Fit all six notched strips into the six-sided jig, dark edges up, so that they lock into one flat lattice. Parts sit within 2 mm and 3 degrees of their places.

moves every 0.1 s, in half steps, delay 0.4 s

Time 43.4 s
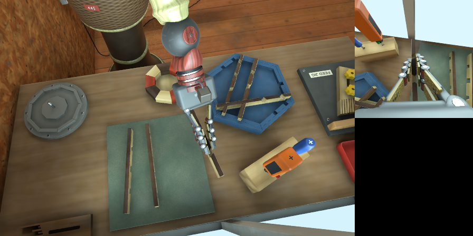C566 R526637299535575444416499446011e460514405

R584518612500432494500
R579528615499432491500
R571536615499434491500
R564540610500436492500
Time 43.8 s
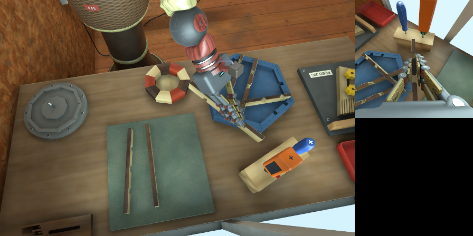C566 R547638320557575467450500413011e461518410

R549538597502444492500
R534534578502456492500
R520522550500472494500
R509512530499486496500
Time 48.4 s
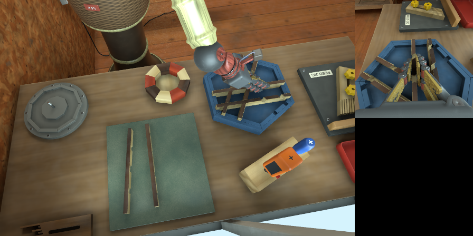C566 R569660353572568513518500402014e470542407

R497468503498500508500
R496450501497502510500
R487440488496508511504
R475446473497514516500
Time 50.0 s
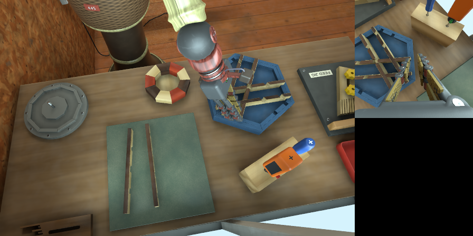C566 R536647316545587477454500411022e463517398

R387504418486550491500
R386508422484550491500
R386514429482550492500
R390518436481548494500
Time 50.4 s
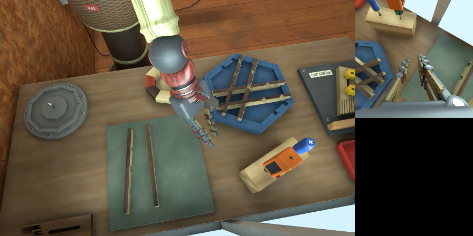C566 R513647295535584458423500437022e455518394

R405518447483540495500
R428516463484532497500
R450512478486522498500
R475508492490510499500
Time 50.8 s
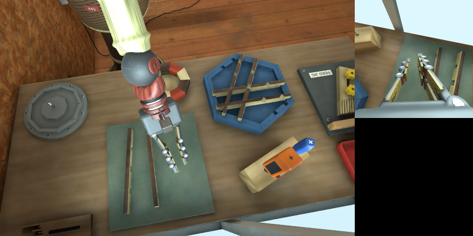C566 R493650280524577441407500463022e447524392

R489502501494504500500
R495498503
hold
hold
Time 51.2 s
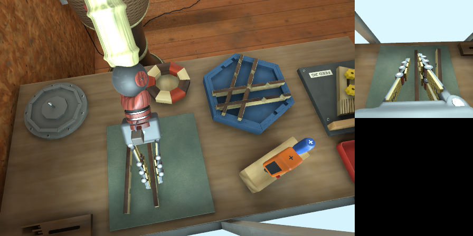C566 R480653272513570430402500482022e445532393

R499508504
R501518504
R501526504
R499526502
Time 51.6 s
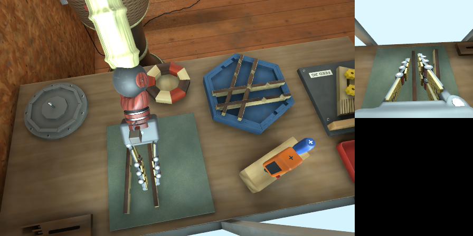C566 R479654272512569429401500483022e445533393

R497524503
R496522505
R497512503
R499506502
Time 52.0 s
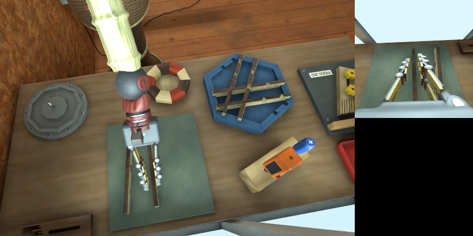C566 R480658272512569429401500483022e445538393

R499502504
hold
hold
R497494503498500499478
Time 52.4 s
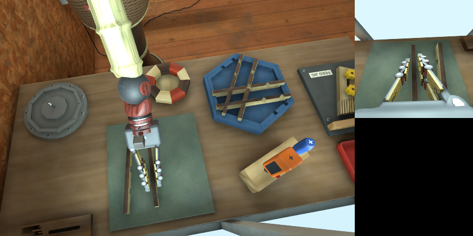C566 R480663272512569429401500483022e445542392

hold
hold
hold
hold
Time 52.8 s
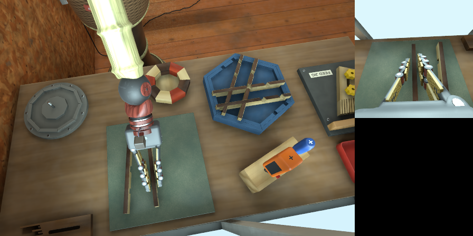C566 R480663272512569429401500483022e445542393

hold
hold
hold
hold
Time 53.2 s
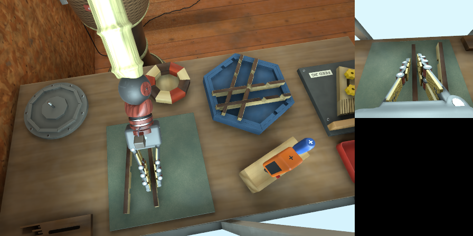C566 R480663272512569428401500483012e445542393

hold
R497486503
R497474503
R501450504
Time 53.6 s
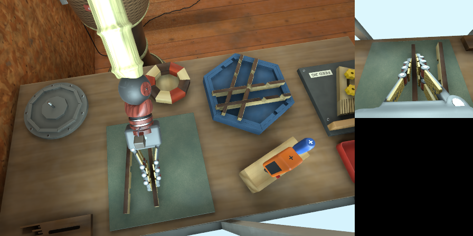C566 R480663272512569428401500483011e445542393

R507432511
R526426525500496500500
R544436539502492501500
R568456557502488501500
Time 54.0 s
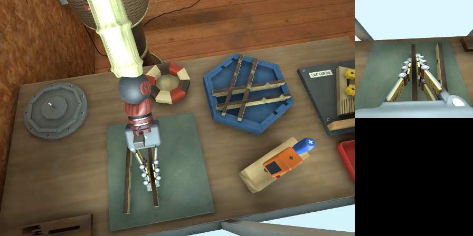C566 R480661272512568428401500483011e445539394

R589472570500486500500
R600490582500486500500e542488532
R604494583501484498500e543494530
R604496583501482498500
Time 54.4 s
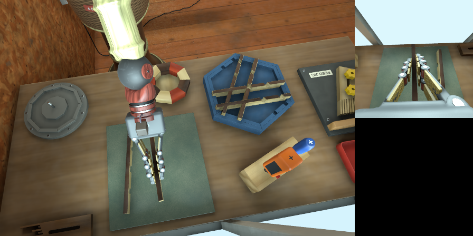C566 R487647277515569429402500480011e448526399

R601498584501482498500
R602494582500484500500
R604494583500484500500
R606494584500482500500
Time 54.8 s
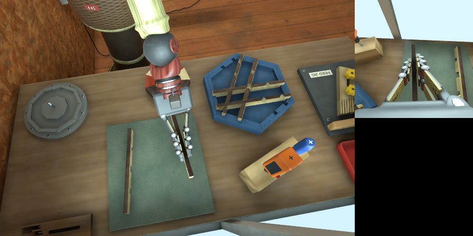C566 R511646296523569431405500468011e457523407

R604498583501482498500
R604496583501484498500
R602498582501484498500
R604498583501482498500
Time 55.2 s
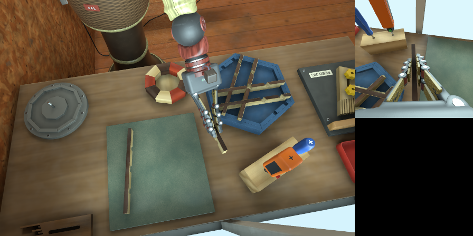C566 R530646311530569434409499458011e466521415

R601504584501482498500
R598508581500484500500
R592512575500484500500
R575512561501486498500
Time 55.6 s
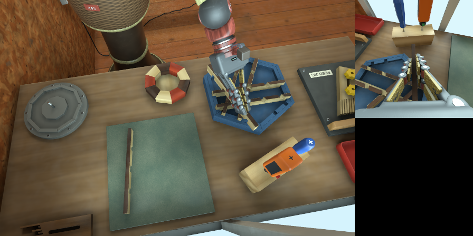C566 R555646330539568438415500447011e475522422

R555510547501490498500
R529504528
R511498512
R500498506500498500500
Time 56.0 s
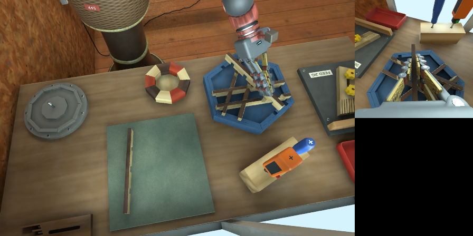C566 R573649344545568442421500439011e484525428

hold
hold
hold
hold
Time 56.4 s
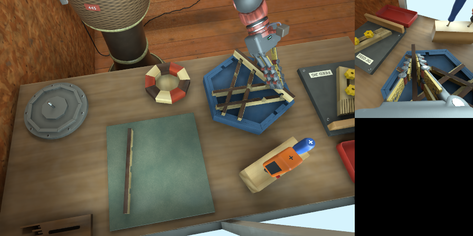C566 R579650349547568444423500436011e486527429

R497498503
R495500503
R496504501
R497506501
R497508503
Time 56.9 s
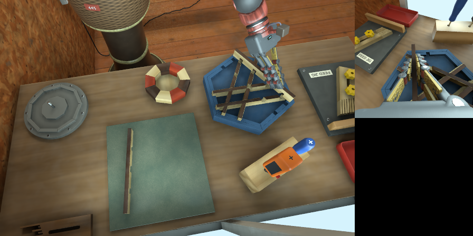C566 R579651349547568444423500436011e486527429

R497506503
R497506503
R497506503
R497508503
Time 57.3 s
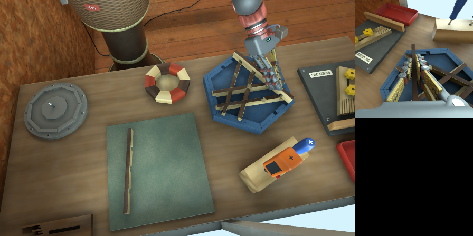C566 R579653349547568444423500436011e487529429

R497508503
R497508503
R497506503
R497506501
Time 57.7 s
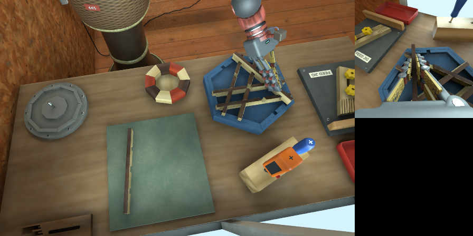C566 R579655349547568444423500436011e487531429

R497506501
R497504501
hold
hold
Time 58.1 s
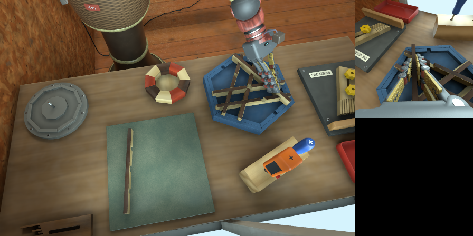C566 R579657349547568443423500436011e487533429

hold
hold
hold
hold
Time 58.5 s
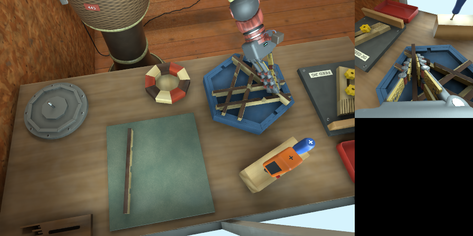C566 R579657350547568443423500436011e487534429

hold
R496502499
R496504499
R496504501
R497504503
R499504504
R499506502
hold
R500506500
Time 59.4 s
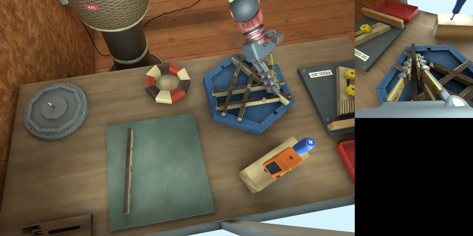C566 R579658350547568444423500436011e487534429

R501506498
R499506497
R498506499
hold
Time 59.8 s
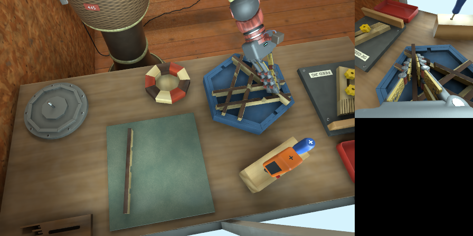C566 R579658350547568443423500436011e487534429

hold
hold
R496508499
hold
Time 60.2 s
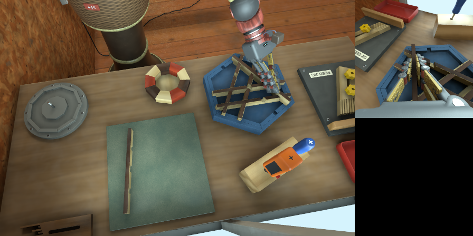C566 R579658350547568444423500436011e487534429

R495508503
R497510503
R498510506
R501510504
R502502501
R500494500
R499494497
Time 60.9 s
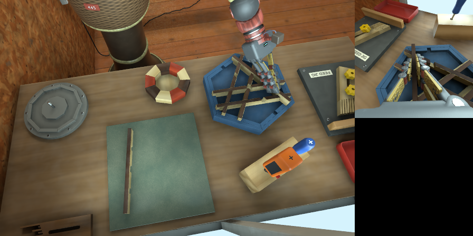C566 R579659350547569444423500436011e487534428

hold
R497494501
hold
hold
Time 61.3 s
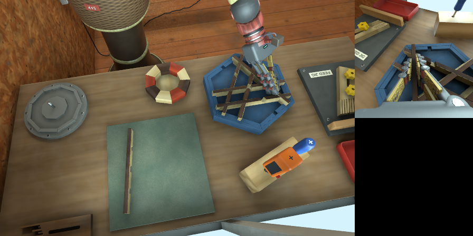C566 R579660349546569444423500436011e488534428

R497494501500500500510
R497494501500500500507
hold
hold
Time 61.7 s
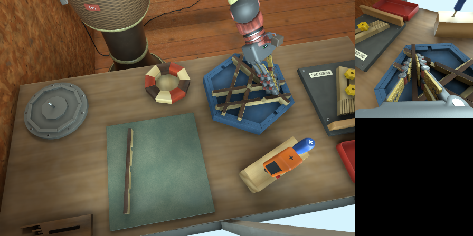C566 R579660349547569444423500436011e487534428

R497492503
R497484503
R497472503
R497460503
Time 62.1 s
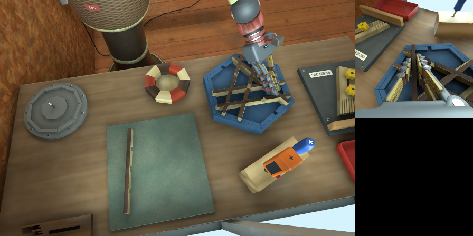C566 R579659349546569444423500436021e488534428

R499456504
R506468508
R512484514
R512500514
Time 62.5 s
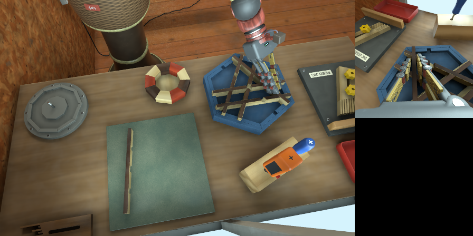C566 R579654349547569444423500436018e487530429

R509506511
R500514508
R497510503
R497504503
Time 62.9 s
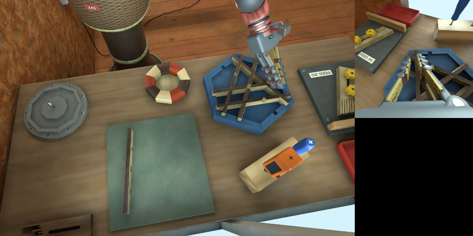C566 R581651351547569444423500436018e489527430

hold
hold
hold
R496490501502498501500
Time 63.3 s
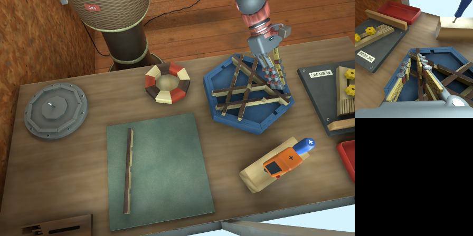C566 R582654352547569444423500436018e489529430

R490478499503496503504
R472464489508486507500
R452458479513474512500
R427468465517460520500
R406486458519448525500
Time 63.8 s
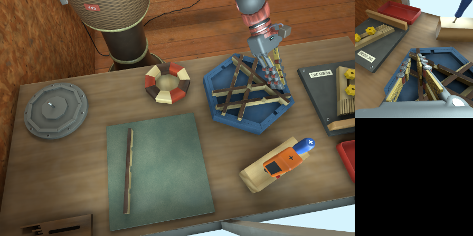C566 R582653352547569445424500435018e489527429

R394498452520442531500e456490415
R388502450518438535500
R387498448513438538500
R384500449511438539500
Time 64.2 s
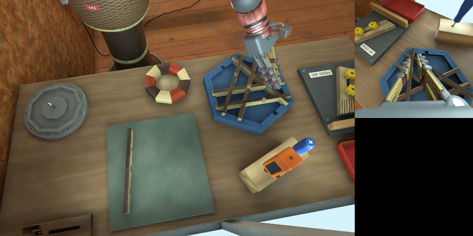C566 R571647346548579462440499420022e478518420

R387496448505438537500
R385496447499436535500
R387496448497436530500
R387496448494438527500
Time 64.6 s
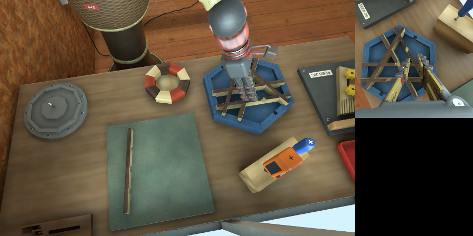C566 R549648335538592492480499402022e471518404

R387498446493438523500
R390496444492438518500
R389498446491436514500
R391496447493436510500
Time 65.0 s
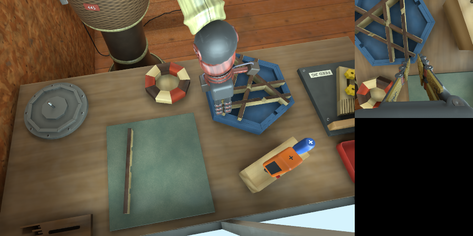C566 R526648324516599504526500403022e466522395

R391498447494436506500
R392502445496438505500
R391510447497438503500
R393516447497438503500
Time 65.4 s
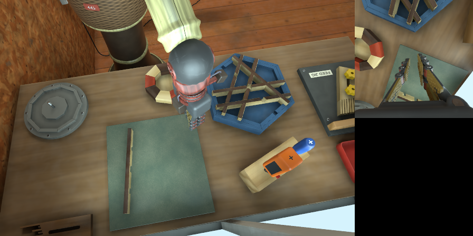C566 R504648312504600503566500425022e458523390

R397518449496440501500
R401520454497442501500
R418518462497452501500
R439516473499464502500
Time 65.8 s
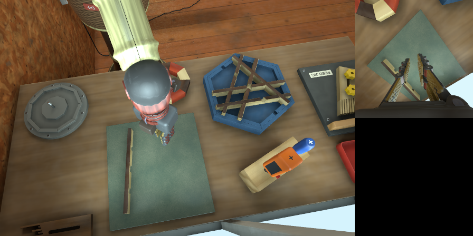C566 R478650298500600501594500467022e448527384

R467510485499480502500
R485504495500490500500
hold
R497498503500500500500
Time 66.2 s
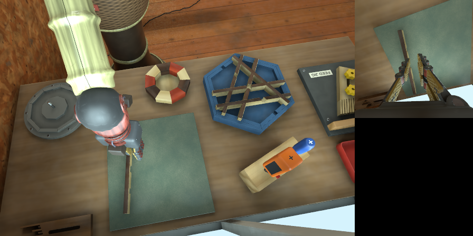C566 R462655290500600500600500499022e439533379

hold
hold
R499506504
R499514504
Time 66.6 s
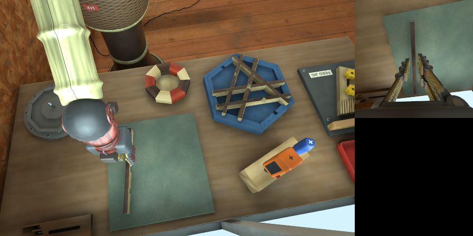C566 R460656288500600500600500506022e438535378

R499518504
R499514502
R499512504
R498506506
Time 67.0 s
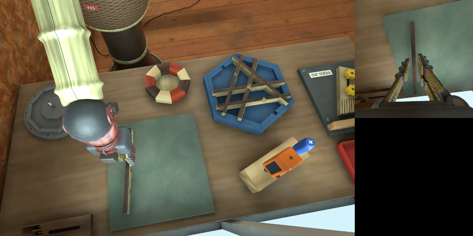C566 R459658288500600501600500505022e438536377

R499498504
hold
R497496503500500500478
hold
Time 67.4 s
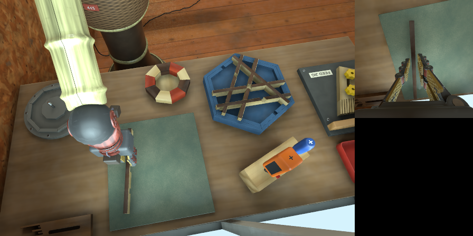C566 R460662288500600501600500505022e438539377

hold
hold
hold
hold
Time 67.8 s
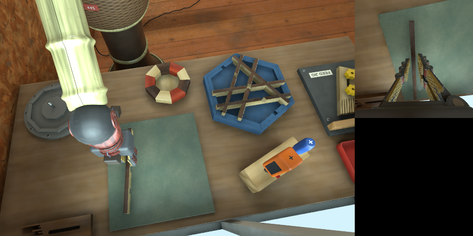C566 R460662288500600501600500505022e438539377

hold
hold
hold
hold
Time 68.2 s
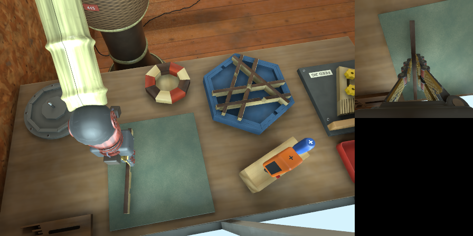C566 R460662288500600501600500505012e438539377

R499484502e501518496
R499470504e503508499
R504448508e503490505
R511430512500498500500
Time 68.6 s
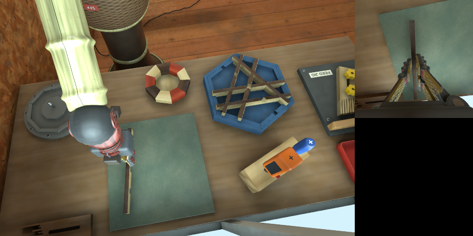C566 R460662288500600501600500505011e438539377

R530426524500494500500
R552440541500490500500
R579460561500484500500
R597478570502480501500
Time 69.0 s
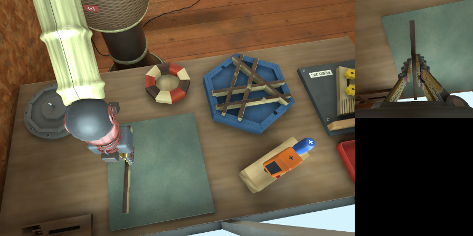C566 R461651289500600500600500506011e438532379

R608490578502478501500
R609494580501478498500
R608496582501478498500
R608494582501480498500
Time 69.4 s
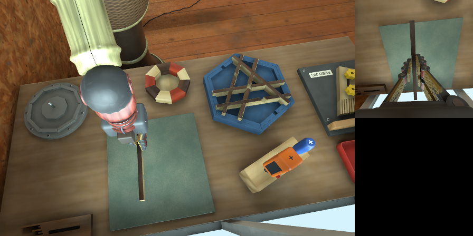C566 R479644302500600500598500518011e446521386

R610494583501480498500
R611496581501478498500
R611496581503478499500
R611498581503478499500
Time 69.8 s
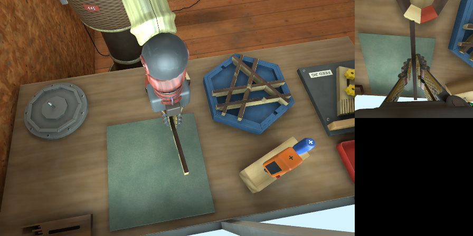C566 R499644317500600500595500532011e458516395

R611500581501478498500
R608502582501478498500
R605506579501480498500
R600510575501480498500
